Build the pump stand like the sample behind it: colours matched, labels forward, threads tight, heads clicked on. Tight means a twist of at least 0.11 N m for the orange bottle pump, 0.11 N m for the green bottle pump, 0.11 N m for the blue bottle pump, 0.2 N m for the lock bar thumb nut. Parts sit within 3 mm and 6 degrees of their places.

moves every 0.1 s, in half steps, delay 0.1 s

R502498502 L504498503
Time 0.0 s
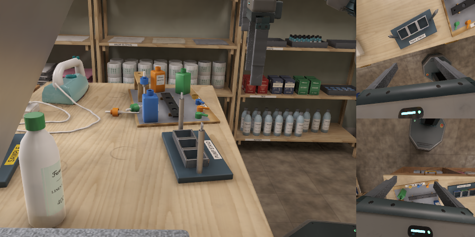C521 R556531557500600500489500401128e588468636 L544546445500600500511500599128e593490377

L506496485500496500500
L510496457500490500500
R504498501 L516492419500480500500
L521492388500474500500
L526490366500468500500
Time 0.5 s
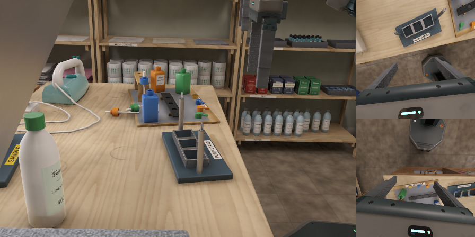C521 R556531557500600500489500401128e588468636 L545546437500600500504500600128e597492373

L528490355500466500500
L526488350498464500500
L527488348498464502500
L526488352498464500500
L528490356498466500500
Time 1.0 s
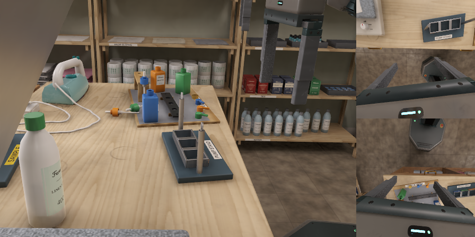C521 R557531557500600500489500401128e588468636 L551544403500600501476499597128e621499360

L525490374498470500500
L522492394498474500500
L515494429498482500500
L508494463
hold
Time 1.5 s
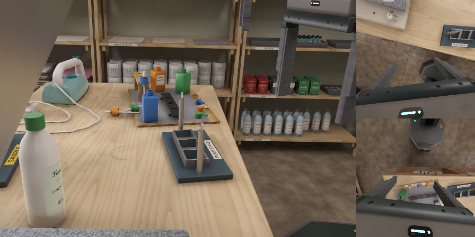C521 R557531557500600500489500401128e588468636 L554543382500600501460499592128e631503357

hold
hold
hold
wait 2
L505496505
hold
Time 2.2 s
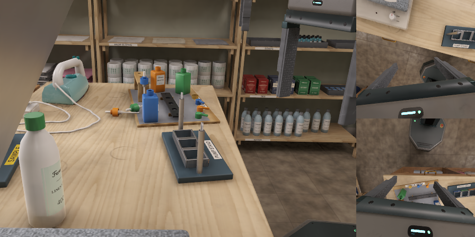C521 R557531557500600500489500401128e588468636 L554543381500600500459500591128e631503357

hold
L504496503
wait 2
B502502501
B507508503
B516517506
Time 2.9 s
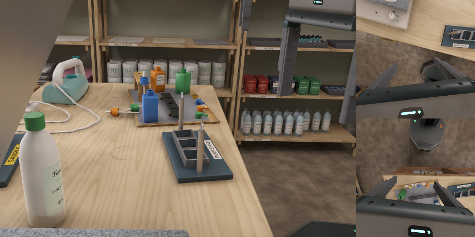C521 R556531557500600500489500401128e587468635 L555542381500600500459500591128e631503355

B525527509
L495506495500500500500 B534536512
B540543514
B544548516
B545550517
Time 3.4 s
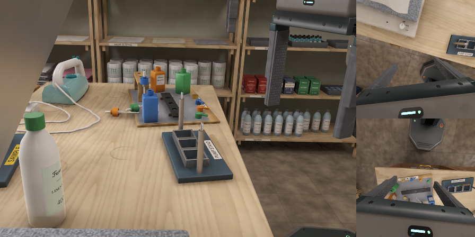C521 R537532537500600500493500400128e563468614 L542543362500600500456500590128e619503337

B545549517
B543547517
B539543515
B533537513
B526528510
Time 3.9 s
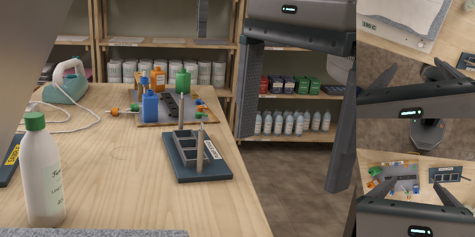C521 R512531506500600501499501400128e535468587 L528543332500600500451500587128e606503313

B518519507
B509509503
L505492507
hold
hold
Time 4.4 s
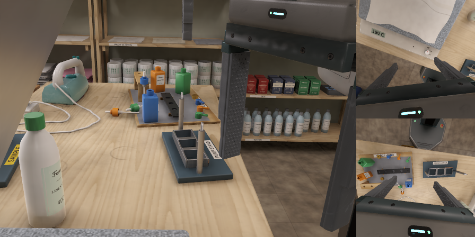C521 R506531498500600501500501400128e529468581 L524543323500600500449500586128e604503307

hold
hold
hold
hold
hold
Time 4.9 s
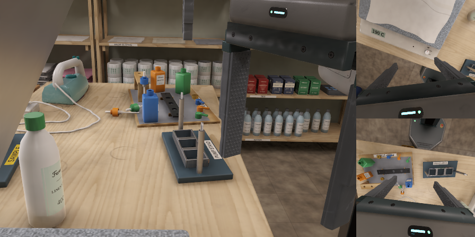C521 R506531498500600500501500400128e528468580 L524543323500600500449500586128e603503307

R503498505
hold
hold
hold
R495496505500512500496
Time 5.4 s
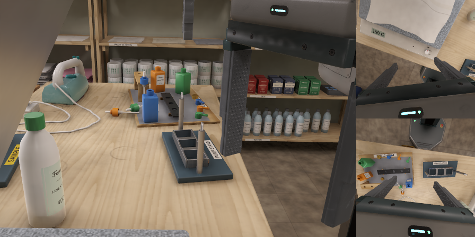C521 R506531498500600500500500400128e528468580 L524542323500600500449500586128e603503307

R487496508500526500487
R472514514500546500500
R459538516500562500489
R449566519500576500500e490524500
R442580520500586502489
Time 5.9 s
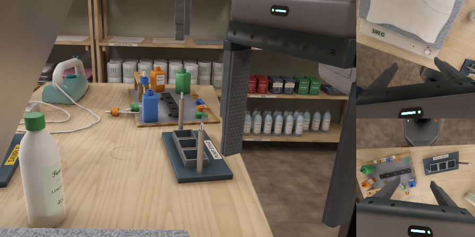C521 R501535500501600500473500404104e528470580 L524542323500600500449500586128e603503307

R442588522500590502500
R442590522500592502489
R442590522500590502500
R442592520500588502492e481540489
R447586518500582502500e482536487
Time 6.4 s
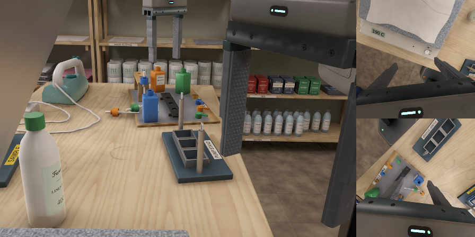C521 R489552503501600500423501436082e525476580 L524542323500600500449500586128e603503307

R455580518500570502500e484534487
R468566513500552502500
R480554509500534502500
R491532505500518502500
R497514504500508500497
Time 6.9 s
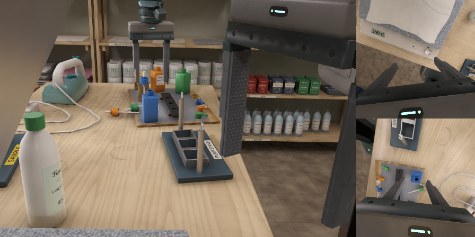C521 R480568506500600500402500478074e522483578 L524542323500600500449500586128e603503307

R502502502500502500497
R502498502
hold
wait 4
R504496503
R505496505
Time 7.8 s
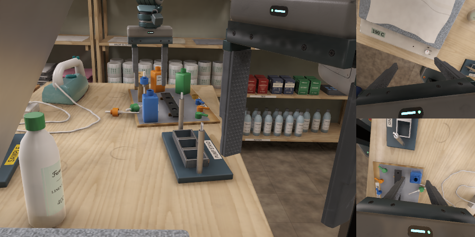C521 R479570506500600500402500482071e522484578 L524542323500600500449500586128e603503307

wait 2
R502498502
hold
R502502500
R502518500498496502500
R502538500498494502500
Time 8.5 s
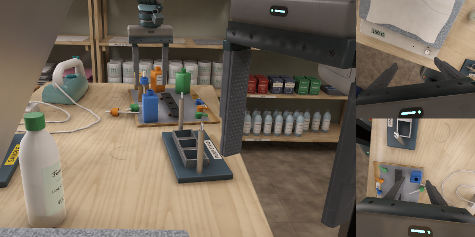C521 R480570507500600500402500482071e522485578 L524542323500600500449500586128e603503307

R502558500
R502566500500496500489
R502560500
R502546500
R502526502
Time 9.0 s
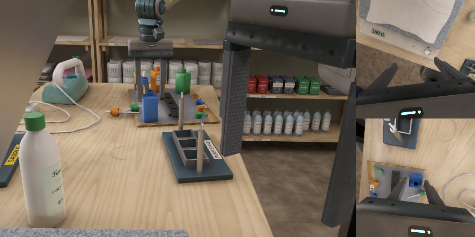C521 R479582506500600500402500479060e520492578 L524542323500600500449500586128e603503307

R502512502
hold
R502498502500500500491
hold
hold
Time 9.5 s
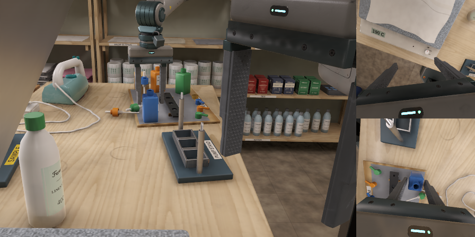C521 R479585506500600500402500479051e520493578 L524542323500600500449500586128e603503307

hold
R502498500500500500491
hold
hold
hold
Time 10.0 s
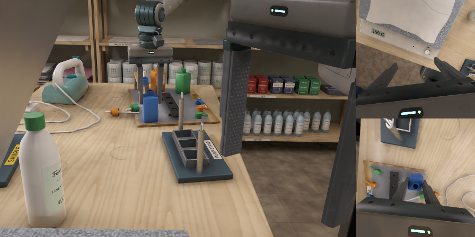C521 R479585506500600500402500479045e520493578 L524542323500600500449500586128e603503307

R504474503500500500496
R504444503e506468501
R502402502e512444502
R504376499e514430498
R515358482
R530358460
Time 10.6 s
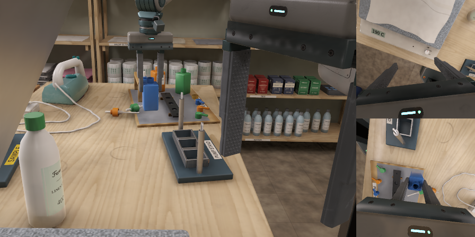C521 R480569506500600500402500479045e522482578 L524542323500600500449500586128e603503307

R551380427500502500500
R569406401
R582430383e490444418
R587444376e490448407
R585462375498502500500e488456401
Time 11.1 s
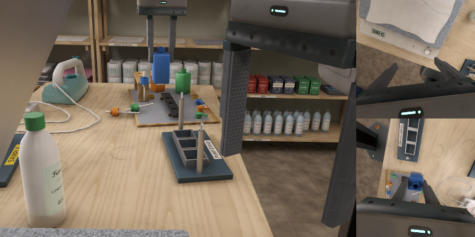C521 R491547488500600500402500480045e522468565 L524542323500600500449500586128e603503307

R582484385
R564520409
R546556438
R523584467
R512598488
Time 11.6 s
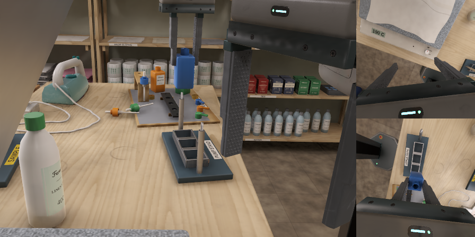C521 R505549467500600500402500480045e518467549 L524542323500600500449500586128e603503307

R504604499500502500500e476556482
R504602503e478556483
R504592503500500500500e482550485
R504576503
R502548502
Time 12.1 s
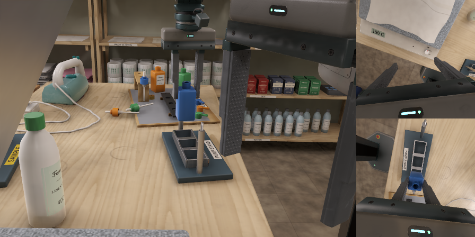C521 R506570466500600500402500481045e514478547 L524542323500600500449500586128e603503307

hold
hold
hold
hold
R502508502
R500518502
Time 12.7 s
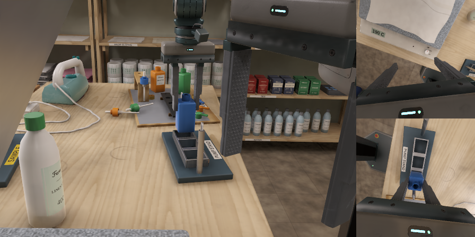C521 R506575466500600500402500481045e514480547 L524542323500600500449500586128e603503307

R500526502
R502526502
R502526502
R504526503
R502524502
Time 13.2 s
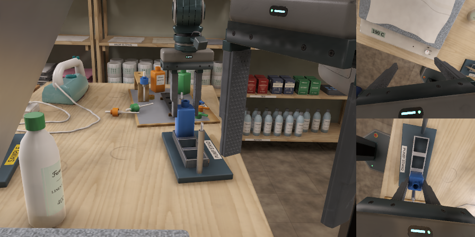C521 R506580466500600500402500481045e513483546 L524542323500600500449500586128e603503307

R502518502
hold
hold
hold
hold
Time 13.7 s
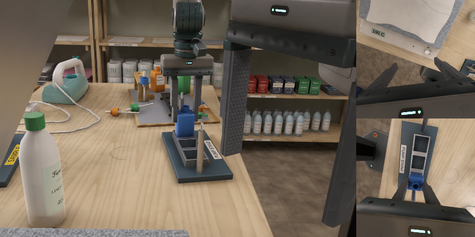C521 R506583466500600500402500481045e512486546 L524542323500600500449500586128e603503307

R502500502500500500513
hold
R502498502
hold
hold
hold
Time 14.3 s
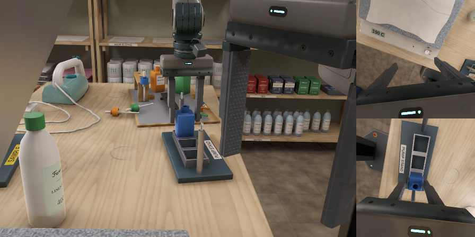C521 R506583466500600500402500481058e512486546 L524542323500600500449500586128e603503307

hold
R502476502
R503452507500504502500
R503422521500512502500
R504410543500526500503e523438546
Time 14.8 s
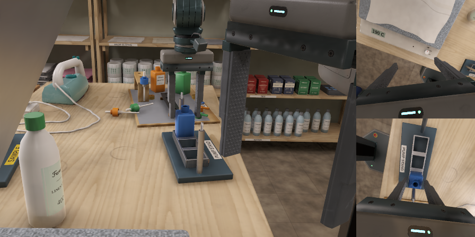C521 R506577467500600500401500483058e513482547 L524542323500600500449500586128e603503307

R502420581500546500500
R503444614500566500500
R504472638500582500500
R502488648500588498500e549482629
R502498652500592498500e556488628
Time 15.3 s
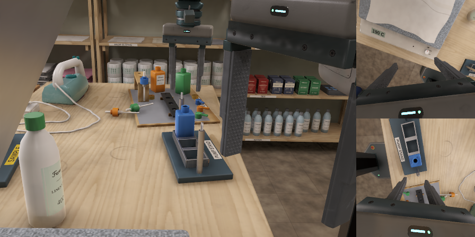C521 R506566489499600500404499530061e522472570 L524542324500600500449500586128e603503307

R502500652500592498503e564492627
R504500652500592500500e571498622
R504500652500590500504e576504616
R504500652502590500500e580508613
R504500652502592498500e583514607
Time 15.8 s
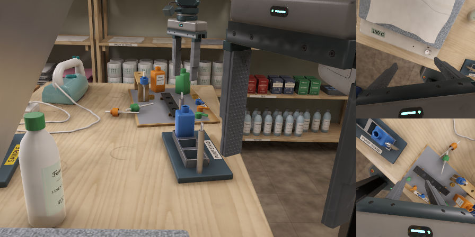C521 R506566522499600499444500583066e538471597 L524542323500600500449500586128e603503307

R504502652502592498500e588518602
R504500652500592500503e594530601
R502500652500590500500e595540595
R504500652500590500500e596558591
R504502650502588498500e589560578
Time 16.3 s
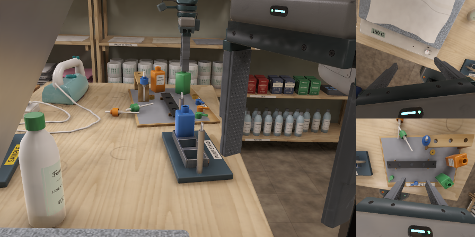C521 R506566554500600499509501600069e559479619 L524542323500600500449500586128e603503307

R503504644502586498500e583554565
R501506628502576500500e573538549
R500510609502566500503e557538537
R502516579502548500500e539540526
R502522553502532500500
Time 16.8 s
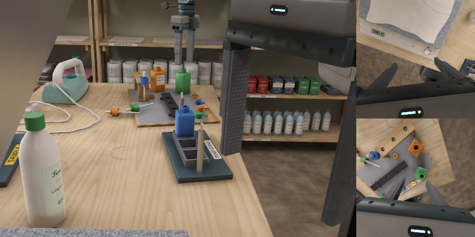C521 R506568578500600499557501582072e573487629 L524542324500600500449500586128e603503307

R502518529502516500500
hold
hold
R502498500
hold
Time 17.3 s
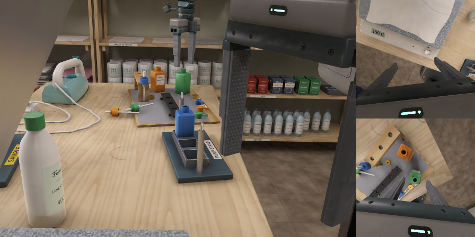C521 R506571583500600500565500576072e576492632 L524542324500600500449500586128e603503307

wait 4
R502498498
hold
hold
hold
R500518500
R500540500
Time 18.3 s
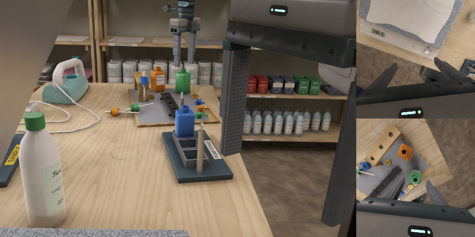C521 R506571583500600500565500576072e576492631 L524542324500600500449500586128e603503307

R500560500
R502564500500502500487
R502558500
R502546500
R502526500
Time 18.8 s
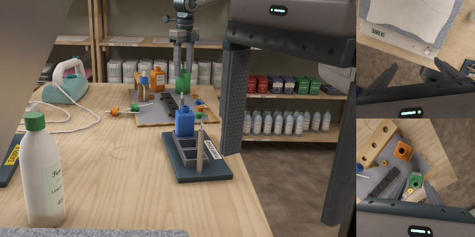C521 R506581583500600500565500576059e574495631 L524542324500600500449500586128e603503307

R502512500
hold
R502500500500500500491
hold
hold
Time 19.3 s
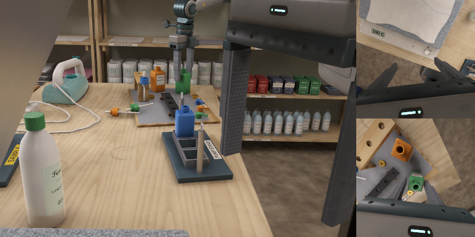C521 R506585583500600500566500576050e573496631 L524542324500600500449500586128e603503307

hold
R502498502500500500492
hold
hold
hold
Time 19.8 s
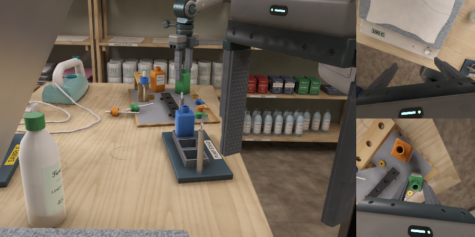C521 R506585583500600500566500576046e573496631 L524542324500600500449500586128e603503307

R504472501500500500495
R504444501
R502404498e514466502
R503378494500494500500e509458497
R502364474500476500500e496450489
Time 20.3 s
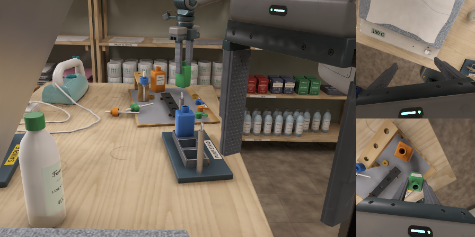C521 R506572583500600500565500576045e575492631 L524542324500600500449500586128e603503307

R504370448500454500500e481448481
R504402420500430500500e458450469
R505438402500414500500e445452461
R504468391500404500500
R505484387500402500500
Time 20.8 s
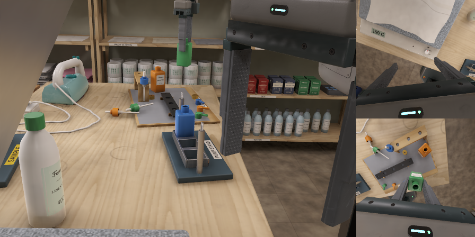C521 R506553569500600500529500596045e571484627 L524542324500600500449500586128e603503307

R505492387498402500500
R506494390498402500500
R504494389498402500500e428478441
R504492389498400500500e427476434
R505492387500400500500
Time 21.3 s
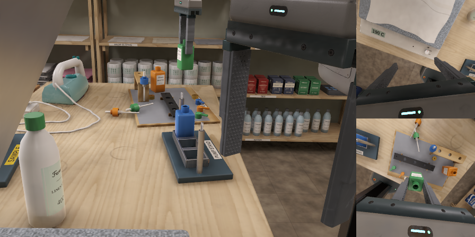C521 R507552543500600500451500587045e553477614 L524542324500600500449500586128e603503307

R505492387500402500500
R507492388498402500500
R506492390498402500500e431492421
R504492389498400500500e434492417
R504492391498402500500e434494411
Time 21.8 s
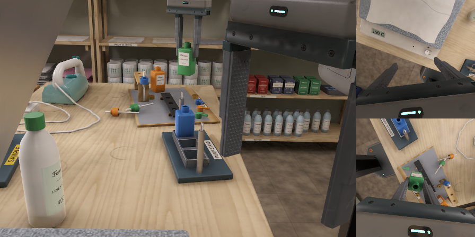C521 R507550521500600500408500538045e540474601 L524542323500600500449500586128e603503307

R504492389498402500500e437498410
R504492389498402500500
R506494390500400502500
R506492390500400502500
R506492390498400502500e451510398
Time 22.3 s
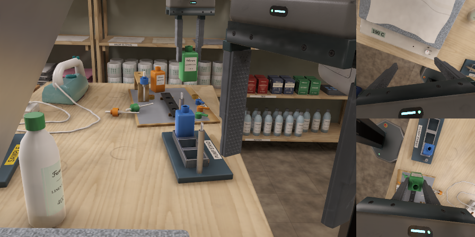C521 R508549497500600501406500466045e527473582 L524542323500600500449500586128e603503307

R504492389498402500500e457508396
R504492391498402500500
R504494391500402500500
R504494389500400502500
R504500389500402502500
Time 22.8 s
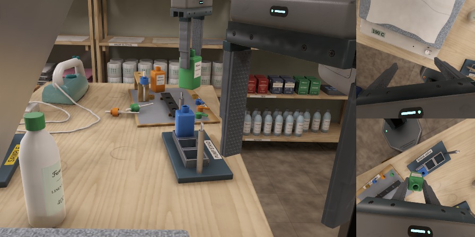C521 R508548470500600500459501409045e516476555 L524542323500600500449500586128e603503307

R506516396498406500500
R506536406498416500500e480538406
R504562432498436500500
R503580456498456502500
R503596480
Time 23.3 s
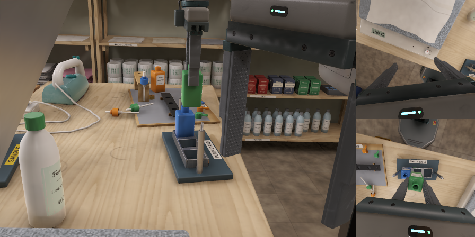C521 R509555452500600500512500401045e512482538 L524542323500600500449500586128e603503307

R503598492500490502500
R502590500
R502572502
R504546503
hold
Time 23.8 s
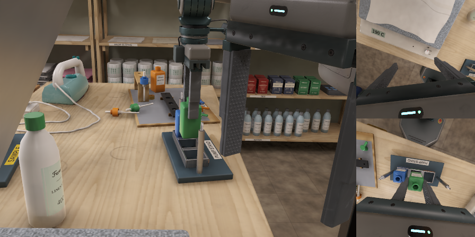C521 R509574450500600500519500402045e510495535 L524542323500600500449500586128e603503307

hold
R502498502
hold
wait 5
R501506504
R499516504
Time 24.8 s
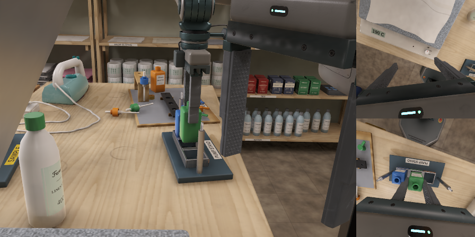C521 R509575450500600500519500402045e510496535 L524542323500600500449500586128e603503307

R499524504
R500526502
R502526500
R504526501
R504522503
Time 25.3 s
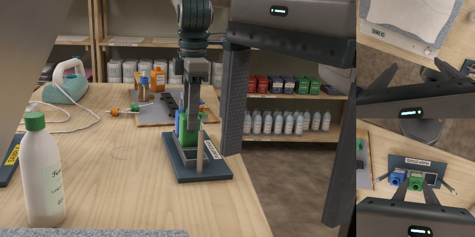C521 R509581451500600500519500402045e509500535 L524542323500600500449500586128e603503307

R502516502
hold
R502504502
hold
hold
R504500503500500498510
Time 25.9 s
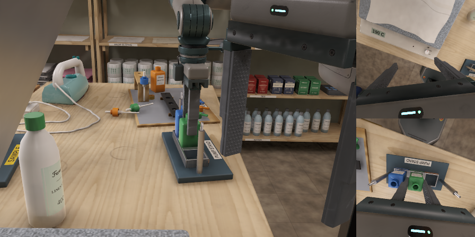C521 R509583451500600500519500402045e509502535 L524542323500600500449500586128e603503307

R504498503500500498508
hold
hold
hold
hold
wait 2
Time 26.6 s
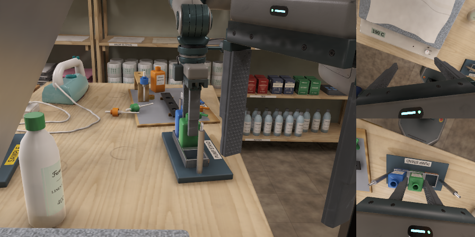C521 R509583451501600500519500402053e509502535 L524542323500600500449500586128e603503307

R502476502
R502450502
R501414508500504502500
R499394518500510502503e508434515
R492394551500530500500e512426552
R485410589500550500500e516440583
